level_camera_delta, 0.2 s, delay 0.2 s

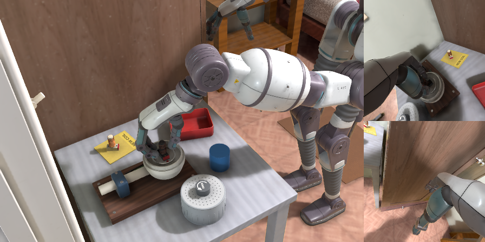R 131 774 1341, 0 100 1, -99 0 13, 119, tips 21 -14 152, 30 130 154, 6 130 155. L -93 737 751, 0 100 0, 96 0 27, 27, tips 21 -34 153, 30 -81 154, 6 -82 154. Base. Camera 1659, -4 66 75, 100 6 0

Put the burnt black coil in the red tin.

R500500500t500500500i500500500 L500500500500500500491t500495500i500504500m500507500 B500500500
